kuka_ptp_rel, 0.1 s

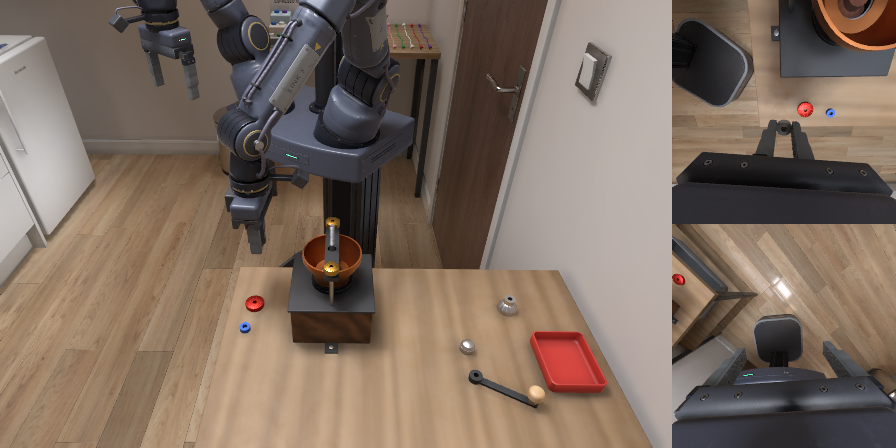R joints -4 17 33 106 -26 74 47, 367 -88 1129, 0 0 -100, 0 -100 0, 110. L joints 3 37 -2 100 -27 45 -44, 477 246 939, 0 0 -100, 85 52 0, 20. Torso joints 584. Base. Camera 924 778 1500, -63 -49 -61, -61 79 0

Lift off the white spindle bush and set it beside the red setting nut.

L: PTP_REL {A1 0.25, A2 3.33, A3 -0.07, A4 -0.49, A5 -1.64, A6 -2.40, A7 -1.25}
L: GRIP(11.9)
